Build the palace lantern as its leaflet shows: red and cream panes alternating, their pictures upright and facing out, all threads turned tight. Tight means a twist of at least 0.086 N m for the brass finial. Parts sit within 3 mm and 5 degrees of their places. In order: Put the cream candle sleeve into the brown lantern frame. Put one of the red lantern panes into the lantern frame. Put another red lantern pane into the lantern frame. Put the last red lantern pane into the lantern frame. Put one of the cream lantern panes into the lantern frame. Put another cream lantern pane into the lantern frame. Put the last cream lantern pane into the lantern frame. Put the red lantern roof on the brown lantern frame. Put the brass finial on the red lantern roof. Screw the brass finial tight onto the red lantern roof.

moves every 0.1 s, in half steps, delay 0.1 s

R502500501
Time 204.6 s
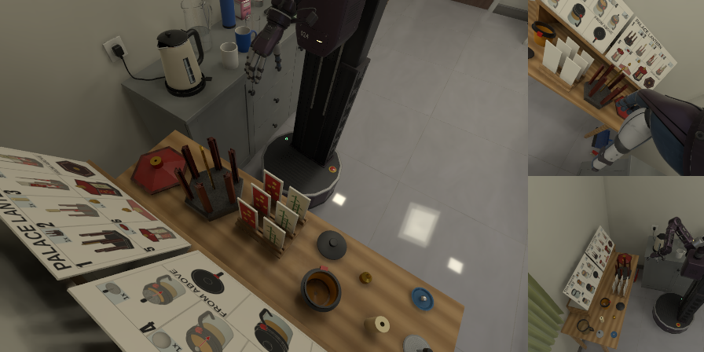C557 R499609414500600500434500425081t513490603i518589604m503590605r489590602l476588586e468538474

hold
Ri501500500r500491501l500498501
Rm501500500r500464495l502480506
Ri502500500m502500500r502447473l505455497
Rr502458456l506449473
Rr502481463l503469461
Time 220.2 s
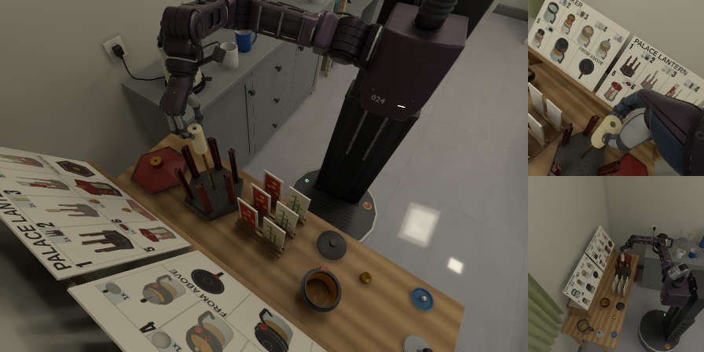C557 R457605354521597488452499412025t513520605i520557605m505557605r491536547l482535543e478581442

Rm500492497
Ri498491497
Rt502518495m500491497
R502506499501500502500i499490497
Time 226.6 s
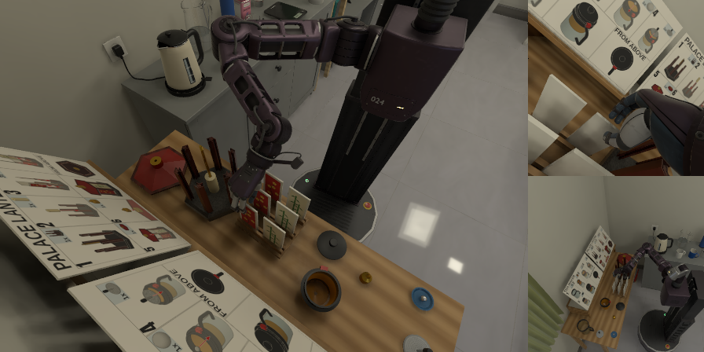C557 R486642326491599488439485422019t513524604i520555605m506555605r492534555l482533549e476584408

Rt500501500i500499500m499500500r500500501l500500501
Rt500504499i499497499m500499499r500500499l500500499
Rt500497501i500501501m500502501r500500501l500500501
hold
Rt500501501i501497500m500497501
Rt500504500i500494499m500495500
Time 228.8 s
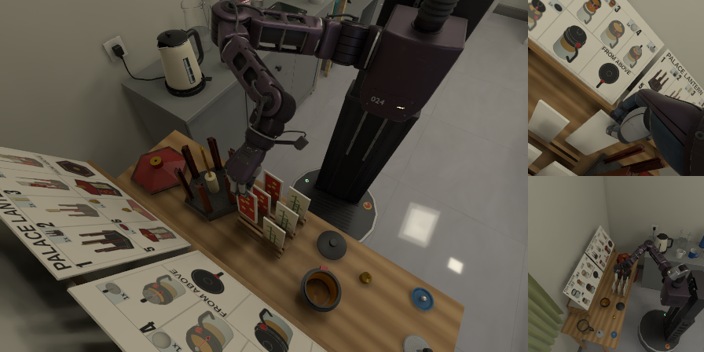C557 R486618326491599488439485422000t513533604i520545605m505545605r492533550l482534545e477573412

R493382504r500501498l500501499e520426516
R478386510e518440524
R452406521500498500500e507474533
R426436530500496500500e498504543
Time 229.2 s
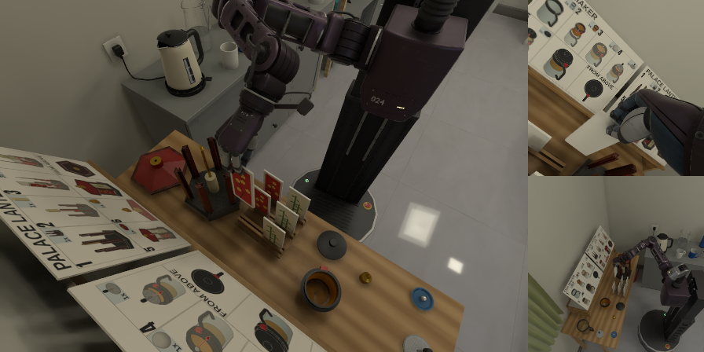C557 R483596327491599488439485422000t513533604i520545605m505545605r492534548l482535543e480562416

R405468538500494500500r500501499e492522548
R396496542500494500500
R398512541500494500500
R408522537
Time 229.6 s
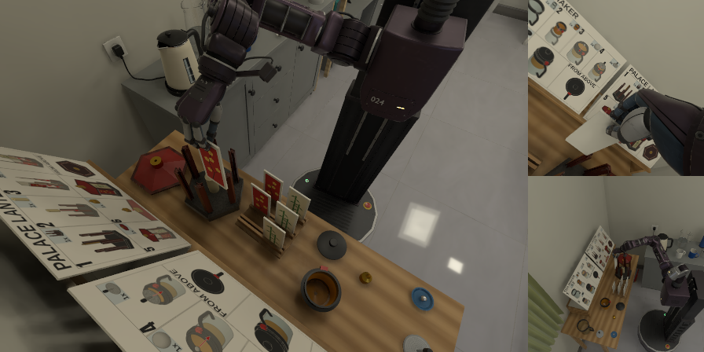C557 R464590334492599488442485420000t513533604i520545605m505545605r492535547l482535543e478568425

R422526531501496502500
R441530524
R462526516499498502500
R483514507
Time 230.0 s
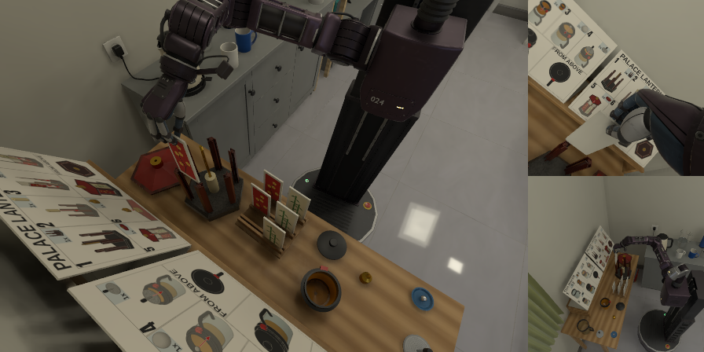C557 R449596340492599488445486418000t513533604i520545605m505545605r492535547l482535543e477574429

hold
R504500499
hold
hold
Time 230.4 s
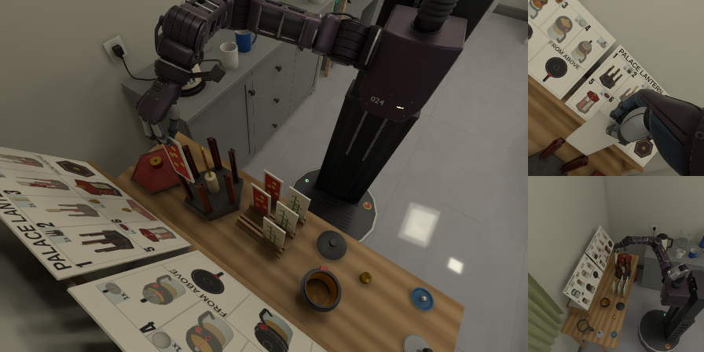C557 R448597341492599487445485418000t513533604i520545605m505545605r492535547l482535543e477574429

hold
R500504500502500499500
R499508498505500497500
R499510498505500497500
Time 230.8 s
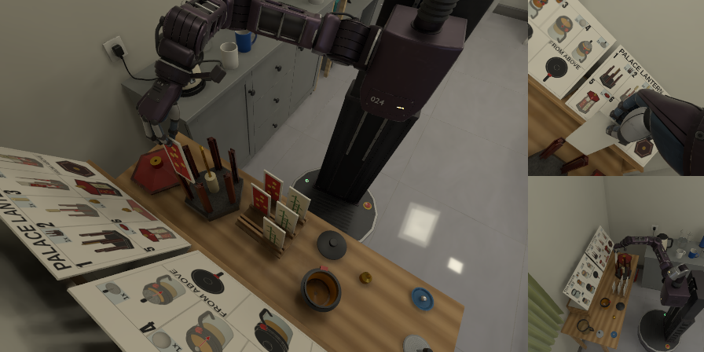C557 R447598341493599488445486418000t513533604i520545605m505545605r492535547l482535543e477574429

R499508498504500499500
R500506500
R502504501
R502506501
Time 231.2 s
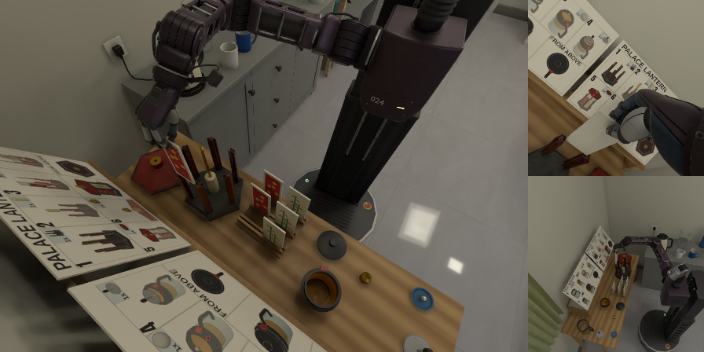C557 R447600340493599491445489417000t513533604i520545605m505545605r492535547l482535543e477574428

R502508501
R502512499
R504512499
R504508501
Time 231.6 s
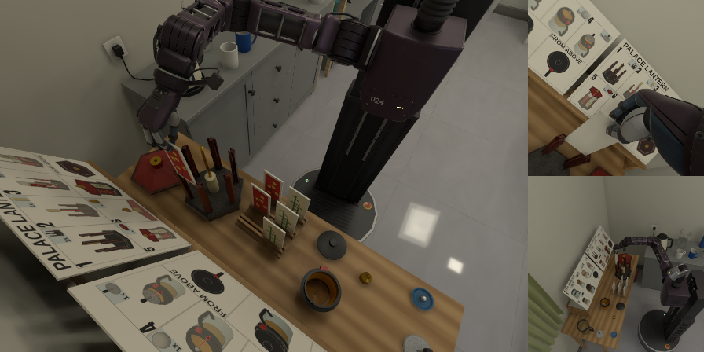C557 R447602340493599491445489417000t513533604i520545605m505545605r492535547l482535543e477575428

R504504501
hold
hold
hold
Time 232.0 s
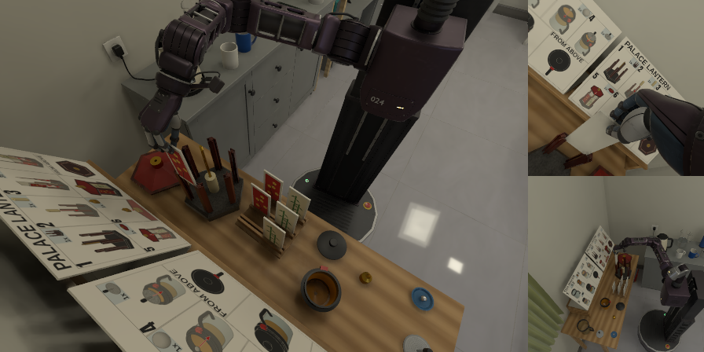C557 R447603340493599491445489418000t513533604i520545605m505545605r492535547l482535543e477575428

R506512500
R508528500499502502500
R506550502
R504564501
R502576501499500502500
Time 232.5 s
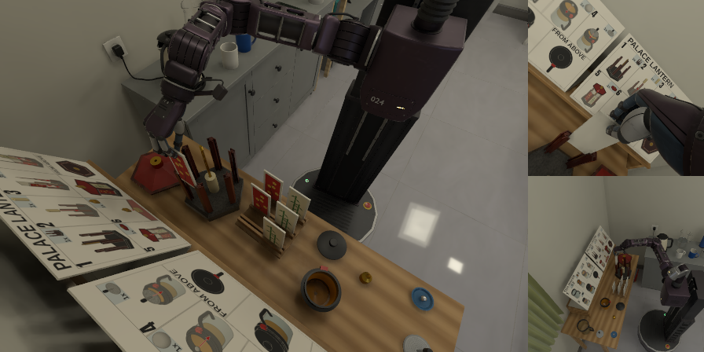C557 R448610340492599491444488418000t513533604i520545605m505545605r492535547l482535543e476579430

R504582501
R504582501
R504580501e498514499
R502566499
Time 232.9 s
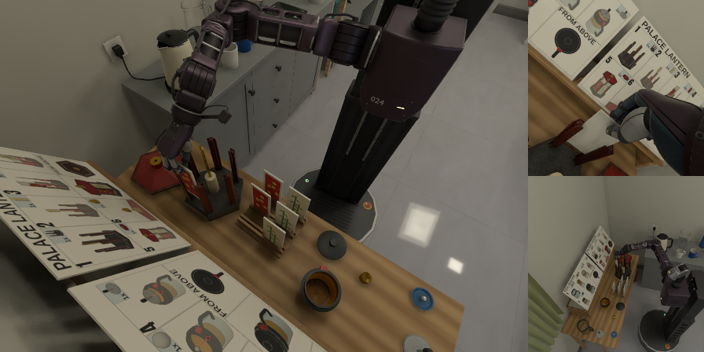C557 R448626341492599491444488418000t513533604i520545605m505545605r492535547l482535543e476583430

R502550499
R502536501
R502524501
hold
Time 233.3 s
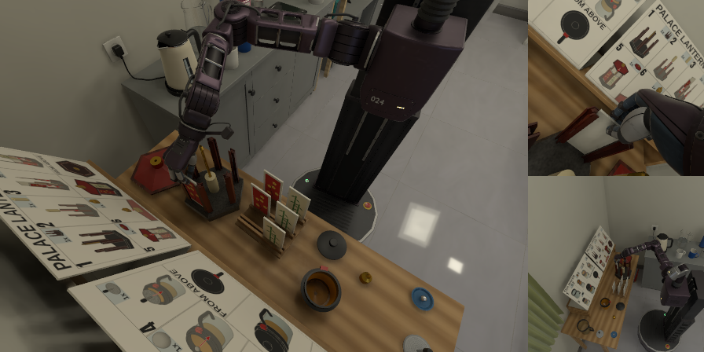C557 R448636340492599491444488418000t513533604i520545605m505545605r492535547l482535543e475584430

R502502501
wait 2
Rt501506498i499497499m500497499
Rt500499500i500499500m500499500
Rt500498500i500502500m500502500
Rt500496500i500504500m500504500
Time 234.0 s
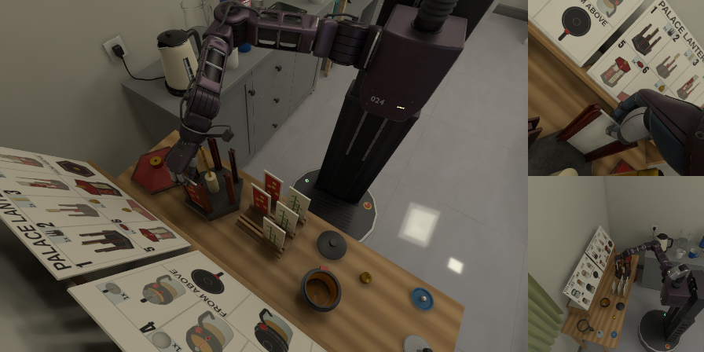C557 R448637341492599490444487418002t513531604i520545605m505545606r492535547l482535543e475585430

Rt500490500i501511500m500512500r500500501l500500501
Rt500488500i500513500m500513500r500499505l500499503
Rr500499504
Rl501498503
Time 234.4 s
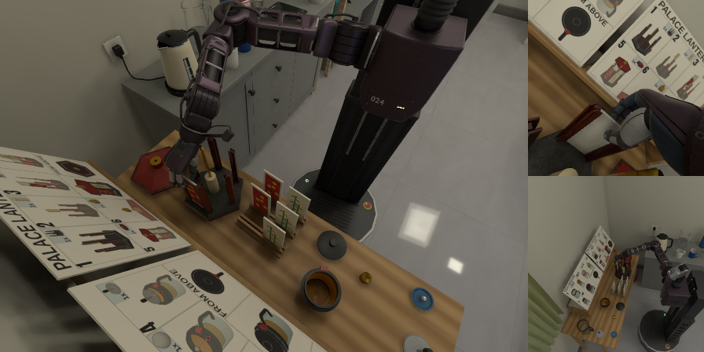C557 R448637341492599490444488418024t513521604i520557605m505558605r492534550l482534545e475585430

Rr500500502l501499503
Rl501499502
Rr500500502
Rl500500501
R502488499r500500502l500500501
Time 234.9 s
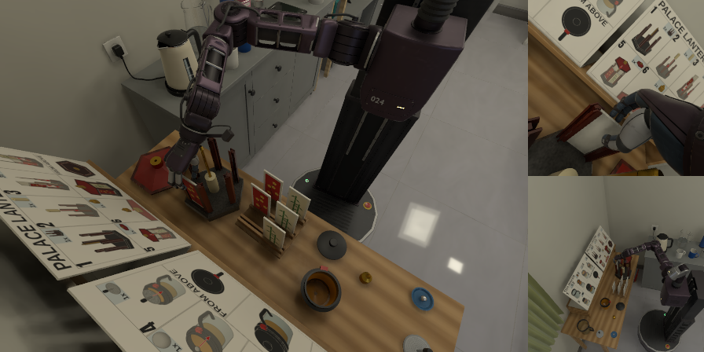C557 R448637341492599490444488418030t513518604i520560605m505560605r492534553l483532549e475585430

R502472499l500500501
R502446499l500500501
R504422501r500500501
R515412500
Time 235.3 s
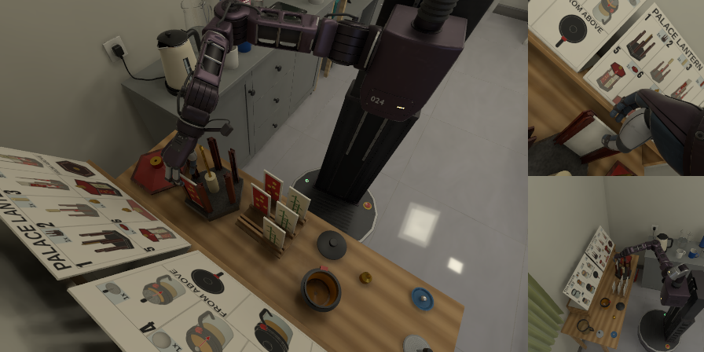C557 R448628340492599490444487418030t513518604i520560605m505560605r492534555l482532550e476583430

R538416499500502500500
R564444494
R588480491498502499500e502488501
R601512490498504499500e500492492
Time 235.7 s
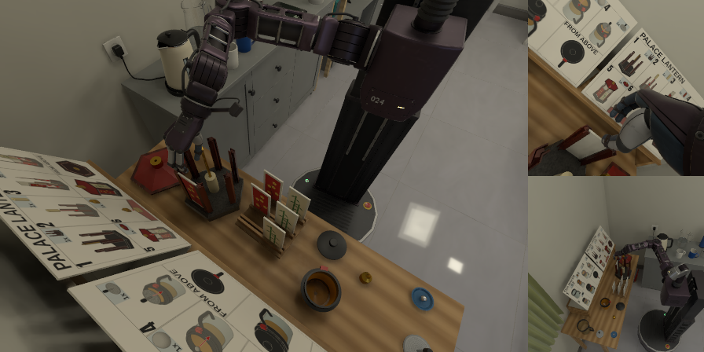C557 R458617340492599490443487419030t513518604i520560605m505560605r492534555l482532550e476580431

R605530492e500494487
R603538491500504500500
R603540491
R595538491498504499500
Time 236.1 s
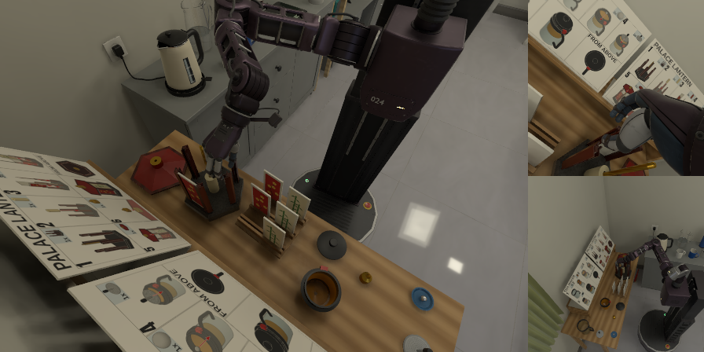C557 R479623338491599489441486421030t513518604i520560605m505560605r492534555l482532550e476579426

R583536494
R571536494
R556536496500502500500
R537530496
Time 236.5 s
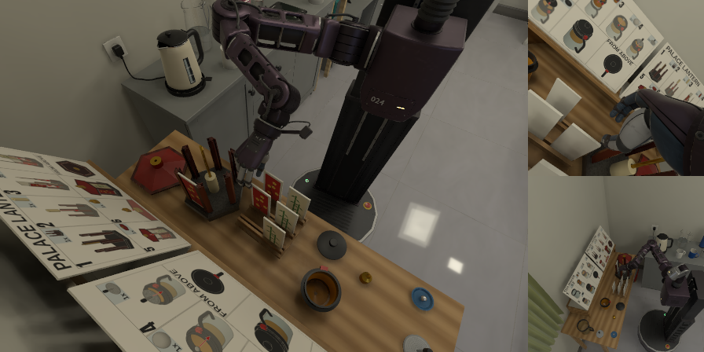C557 R493631337491599488439485422030t513518604i520560605m505560605r492534555l482532550e476579417

R520518497
hold
hold
hold
R502512501t500504500i500496500m500495500e500500500
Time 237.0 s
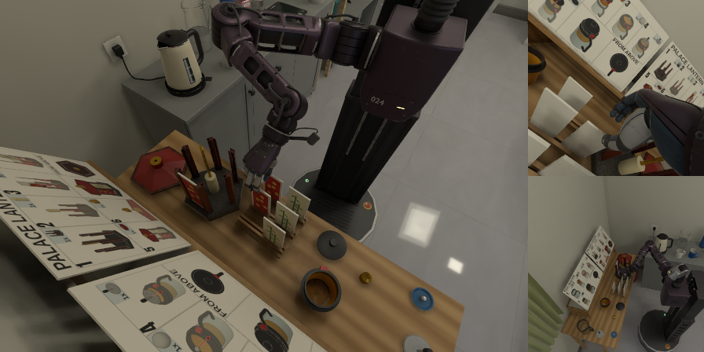C557 R495633337491599488439485422030t513518604i520560605m505560605r492534555l482532550e476579415

R502526501e499504498
R502536501t500504500i500495500m500495500
R502538501t500504500
R502534501t500502500i500499500
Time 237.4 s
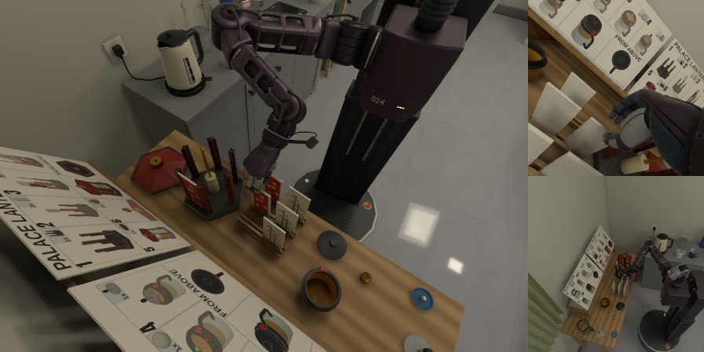C557 R495638337491599489439485422020t513522604i520555605m505555605r492534555l482532550e475581414

R502528501t500507498i499497499m500496498r500500499l500501499
R502516501t500501500i500499500m500498500r499500500l500501500
Rt500505499i500497499m500497499r500500499l500500499
Rt500497501i500502501m500502501r500500501l500500501
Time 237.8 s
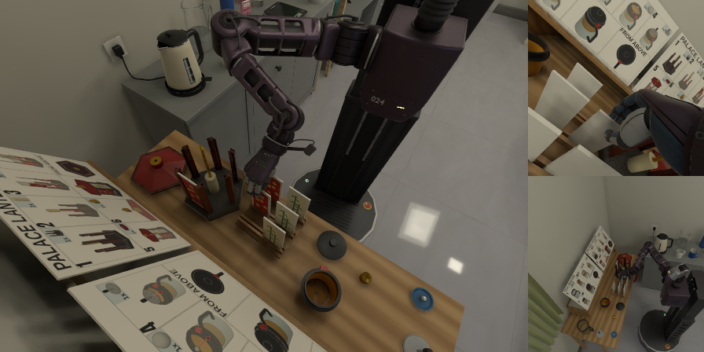C557 R495643337491599488439485422012t513527603i520552605m505551605r492534555l482533549e475583413

R504500501t500498501i500501501
hold
Rt500504500i500495500m500495500
Rt500505500i500494500m500495500
Rt500505500i500494500m500495500
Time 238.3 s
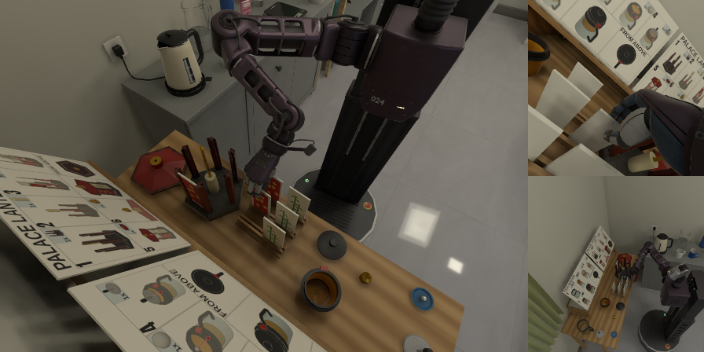C557 R495643337491599488439485422012t513527604i520551606m505551605r492534556l482533550e475583413

Rt500504500i500494500m500495500
Rt500504500i500493500m500495500
Rt500504500m500495500
R502488499t500502499i499497499m500499499
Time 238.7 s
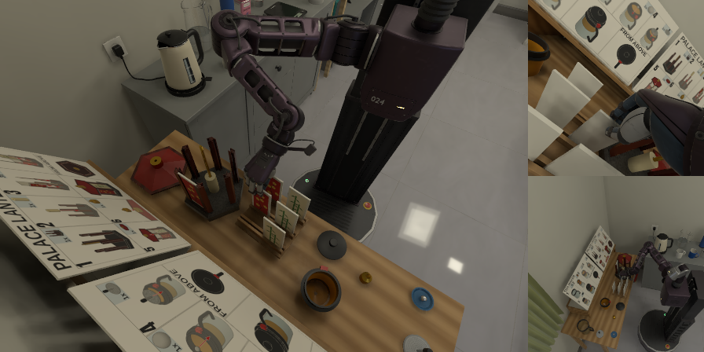C557 R495643337491599488439485422002t513531605i520545606m505545606r492534556l482533550e475583413

R502468499t501509497i499496498m500497498r500500498l500500499
R501438498t501514494i498494497m499495496l500500498
R502410501t501515494i498493497m499494497r500500497l501500498e504460522
R502390501i498492497l501500498e508452521
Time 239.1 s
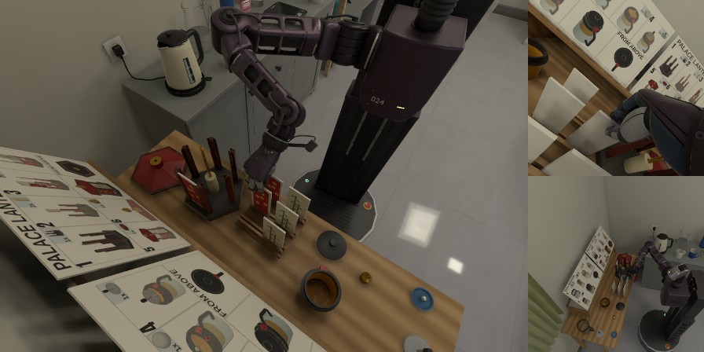C557 R495635337491599488439485422000t513532604i520544606m505545605r492534554l482533549e476579416

R504384501r500500498l501500498e511444520
R502382499t502513495m500493497r500500498l500500498e515438519
R502384499r500500498l500500498e520430516
R502400501e520440518
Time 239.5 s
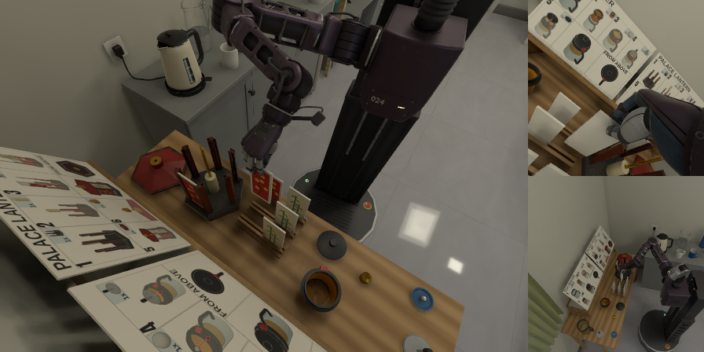C557 R495612337491599488439485422000t513532604i520544606m505545605r492534551l482533547e479566419

R502424501r500500498l500500498e519450514
R502454501e514466508
R502478499
Rr500501498l500501499
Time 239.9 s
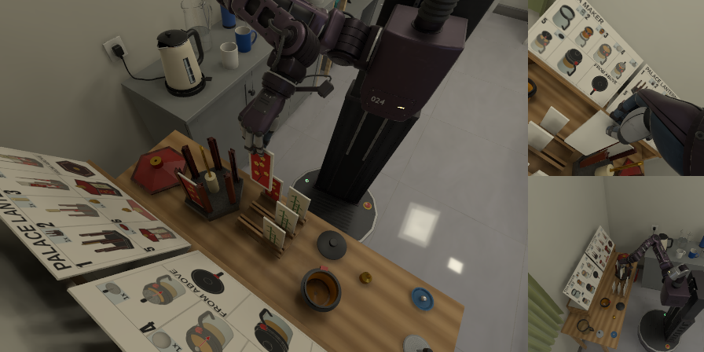C557 R495599337491599488439485422000t513532604i520544606m505545605r492534549l482533544e481559421

hold
hold
hold
R504492501r499501499l500501499
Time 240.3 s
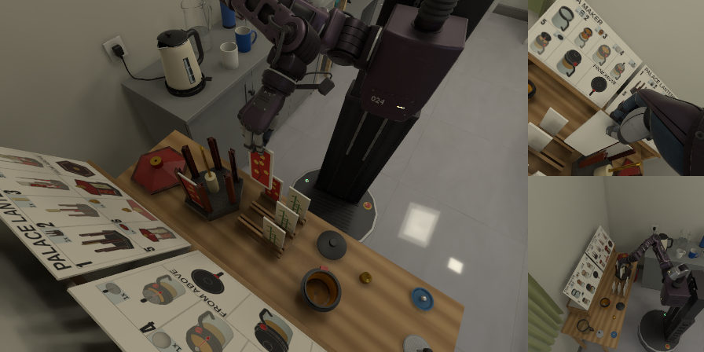C557 R495599337491599488439485422000t513532604i520544606m505545605r492535548l482534544e481559421

R502482501e499484502
R502466499e499468502
R502454499e499456502
R504446499e501454502
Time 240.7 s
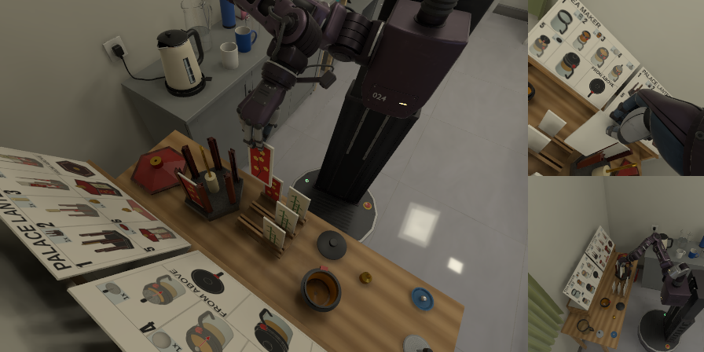C557 R495593337491599488439485422000t513532604i520544606m505545605r491536547l482535543e482553421

R504444501e501454502
R502450501e499456502
R502456501e499456502
R502456499e499456502
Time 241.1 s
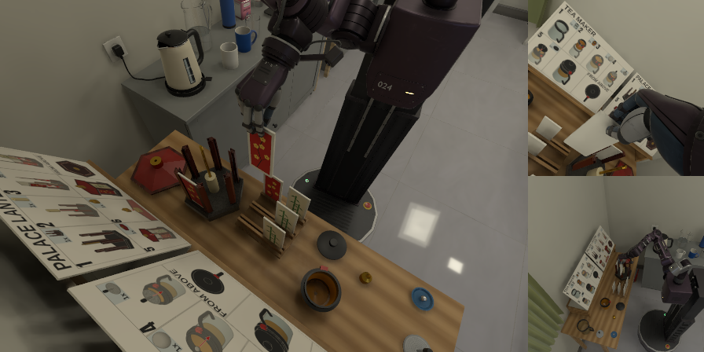C557 R495583337491599489439485422000t513532604i520544606m505545605r491536547l482535543e482544421

R504454499e499458502
R502456499e499460502
R502460501e499460502
R502460501e499460502
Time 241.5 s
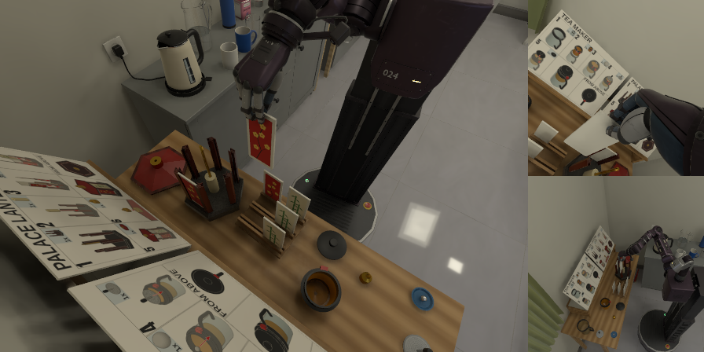C557 R495574337491599489439485422000t513532604i520544606m505545605r491536547l482535543e482535421

R504458501e498460501
R504454499e499456502
R502454499e499458502
R502456499e499460502
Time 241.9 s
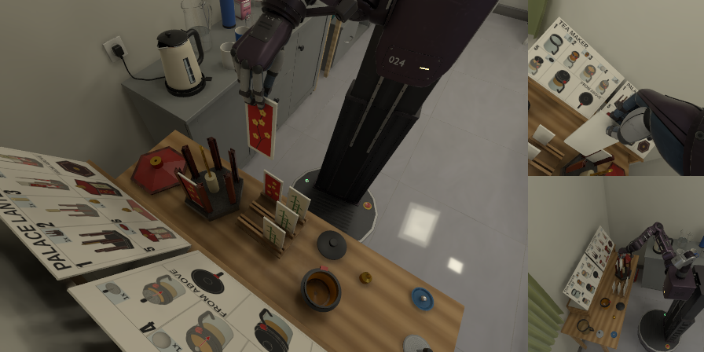C557 R495565337491599488439485422000t513532604i520544606m505545605r491536547l482535543e482526421

R502460501e498462501
R502468501e498460501
R504478501e498472501
R504490499
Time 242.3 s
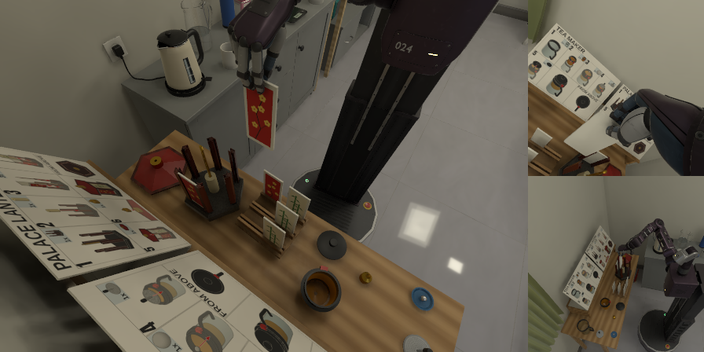C557 R495559337491599488439485422000t513532604i520544606m505545605r491536547l482535543e482519421

hold
hold
hold
hold
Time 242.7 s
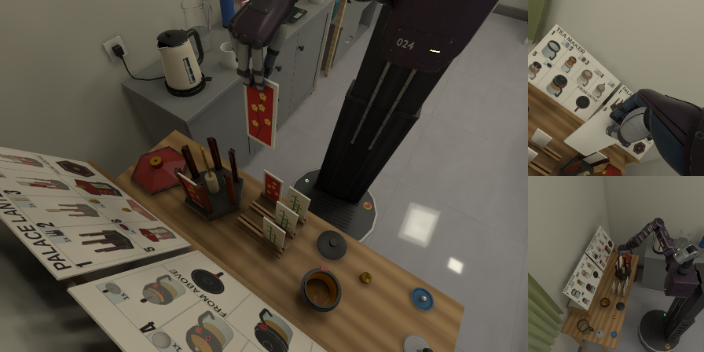C557 R495559337491599489439485422000t513532604i520544606m505545605r491536547l482535543e482519421

B502498500
B508491500
B518480499
B528469499
B535461499
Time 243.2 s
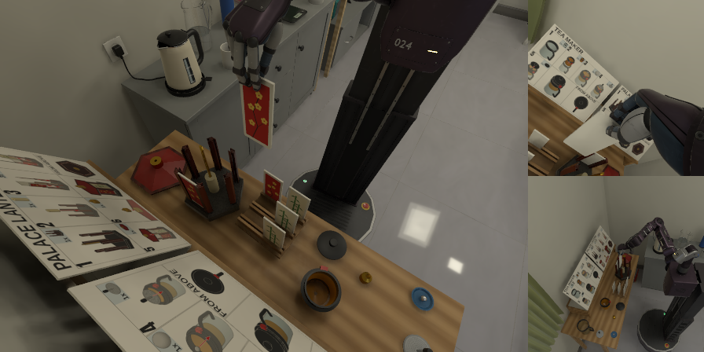C557 R490558336490599488439485422000t513532604i520544606m505545605r491536547l482535543e472519418

R487506494501500498500 B539457499
B538458498
B533463498
R514494502 B526471499
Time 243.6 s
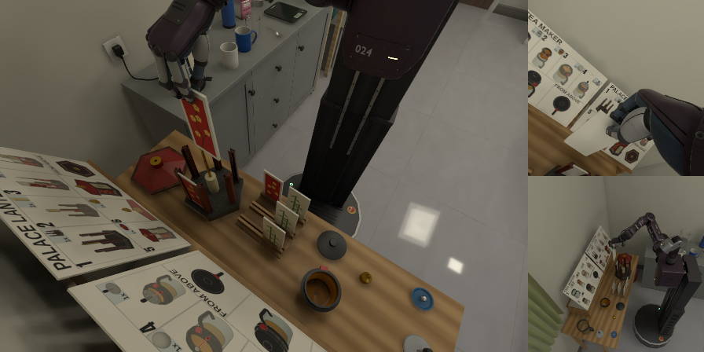C557 R463560329492599489439486422000t513532604i520544606m505545605r491536547l482535543e450519413

B516483500
hold
hold
hold
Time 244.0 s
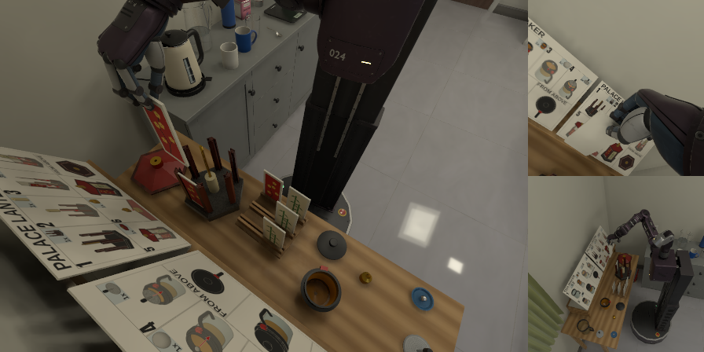C557 R456559326491599489439486422000t513532604i520544606m505545605r491536547l482535543e444519411

hold
hold
hold
hold
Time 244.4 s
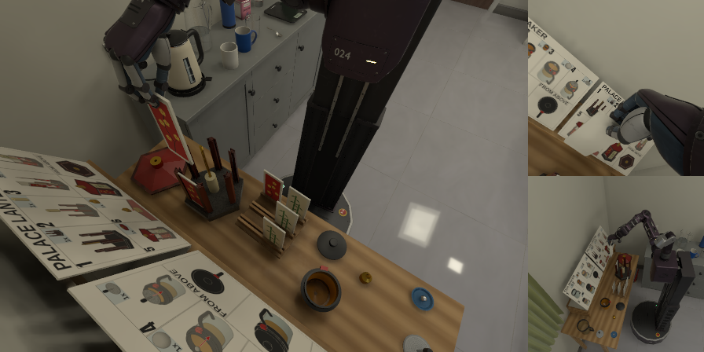C557 R457559327491599488439485422000t513532604i520544606m505545605r491536547l482535543e444519411

hold
hold
hold
hold
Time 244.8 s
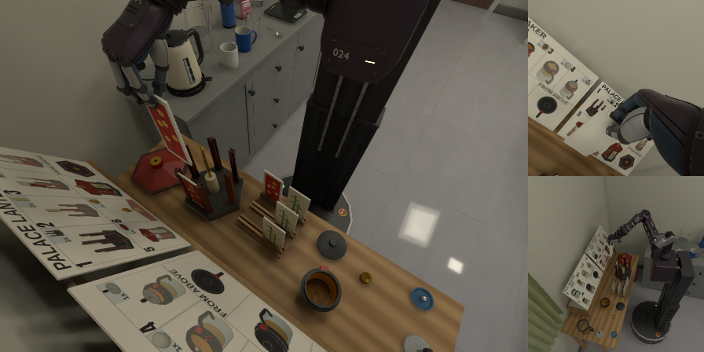C557 R457559327491599488439485422000t513532604i520544606m505545605r491536547l482535543e444519411

R505504504500490500500
R508510509500480500500
R512520516500464500500
R515526521500454500500
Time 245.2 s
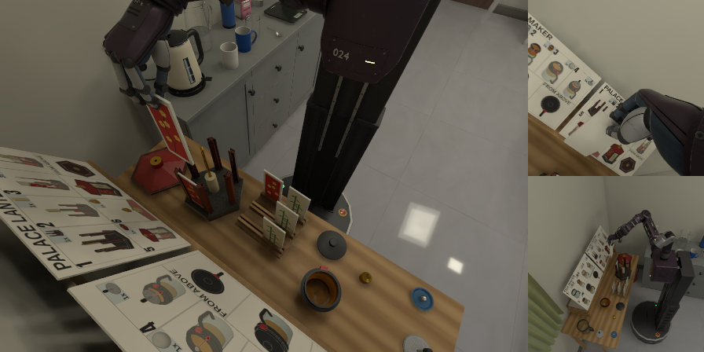C557 R458560328492599488446485417000t513532604i520544606m505545605r491536547l482535543e443523415

R518530524500446500500
R518530524500444500500
R518530524500444500500
R518530522500444500500t503514495m499493496r500501500
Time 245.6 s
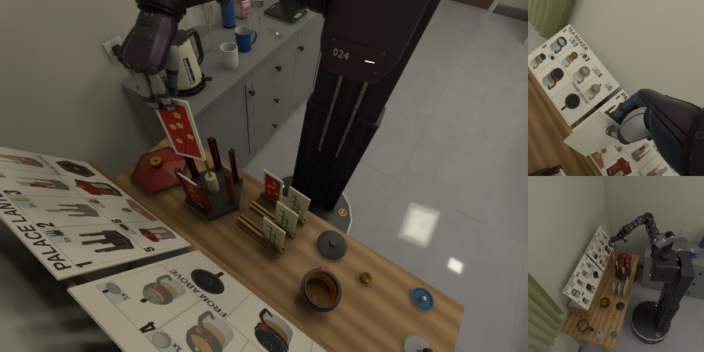C557 R461566333497599486479485403000t513532604i520544606m505545605r491536547l482535543e440534424

R518532522500444500500
R518532522500444500500
R516532524500444500500
R516532524500442500500
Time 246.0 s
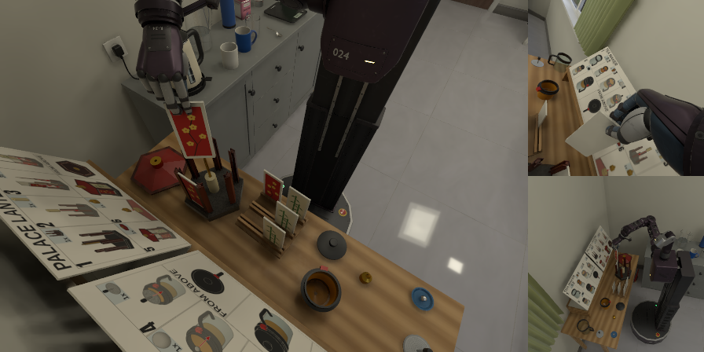C557 R464573337502599485517485403000t513532604i520544606m504544605r491536547l482535543e440542430

R518530522500444500500
R518530522500444500500
R518532522502442501500
R517532522502442501500
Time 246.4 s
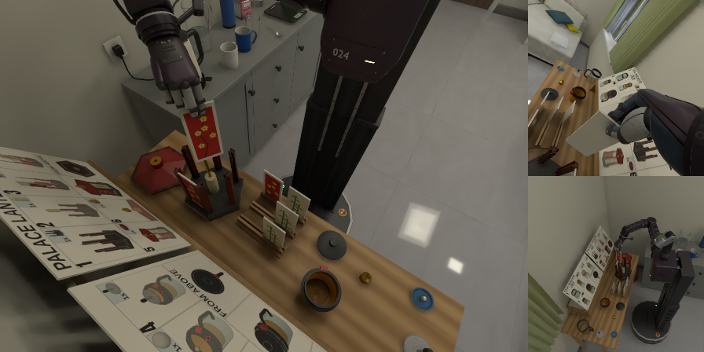C557 R467579342508599487553485416000t513532604i520544606m504544605r491536547l482535543e440544431

R518530522500442500500
R518530522500444500500
R518532522499444502500
R517534522499444502500
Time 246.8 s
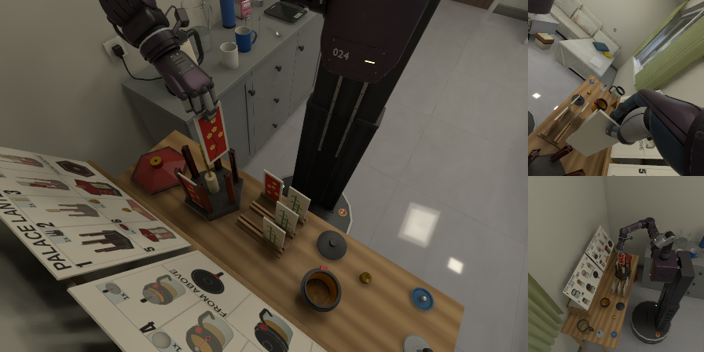C557 R470586347512599492581485443000t513532604i520544606m504544605r491536547l482535543e439544426

R517536522500442500500e494488463
R518538522500444500500
R516538517500454500500
R512538514502466501500
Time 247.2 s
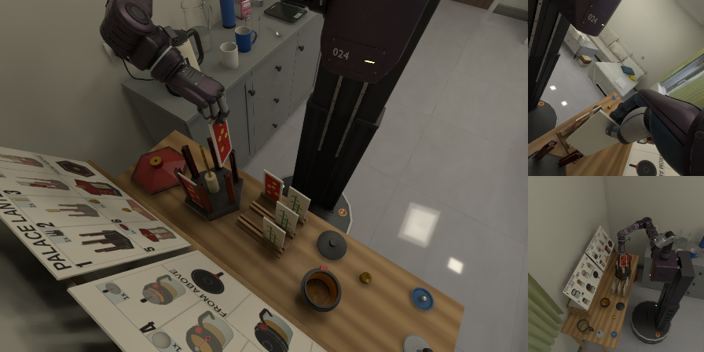C557 R473593351514599496596485477000t513532604i520544606m504544605r491536547l482535543e438543419

R508526509501480502500
R505512504
R504502501500498500500t501514495m500494497
hold
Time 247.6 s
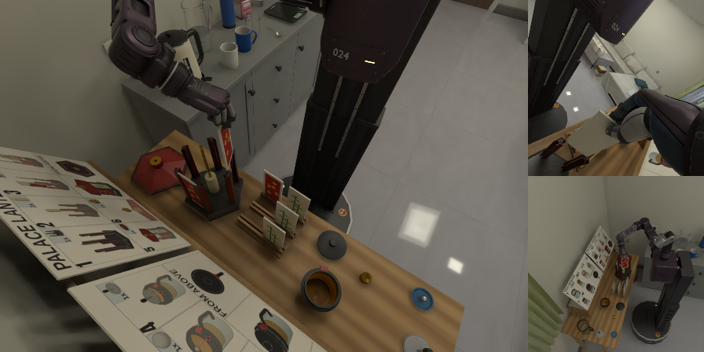C557 R474598353514599498598486489000t513532604i520544606m504544605r491536547l482535543e438543417

hold
hold
R502502499501498502500
R503506497
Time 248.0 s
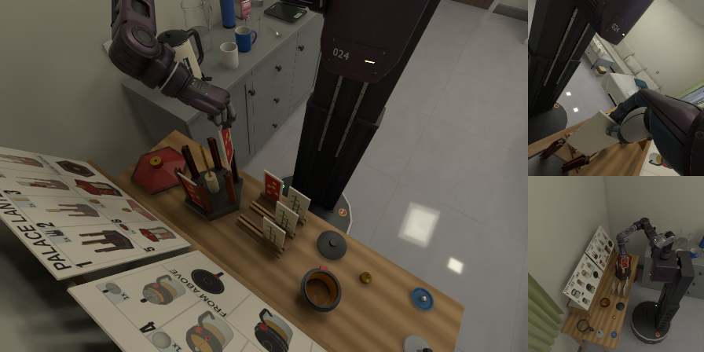C557 R474598353514599498598486489000t513532604i520544606m505544605r491536547l482535543e438543416

R505508497501496502500
R505506497501496502500
R502504499
hold
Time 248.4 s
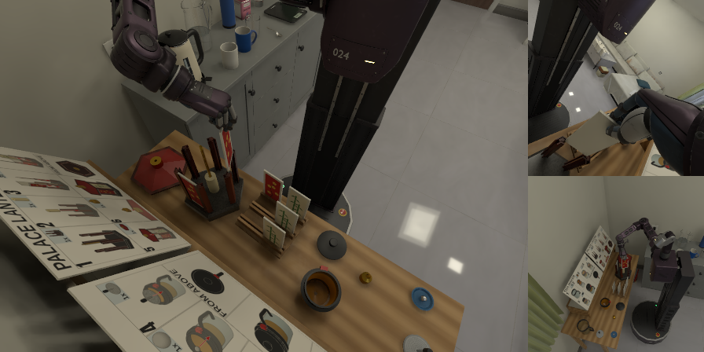C557 R475599353513599500599487492000t513532604i520544606m505544605r491536547l482535543e438543415

R502506501
R502510501
R502512499
R502510499
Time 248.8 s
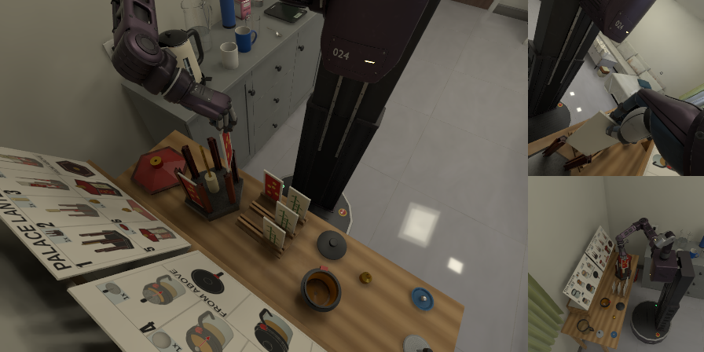C557 R474601353513599500599487492000t513532604i520544606m505544605r491536547l482535543e438544414

R502508499
R504506499
hold
hold
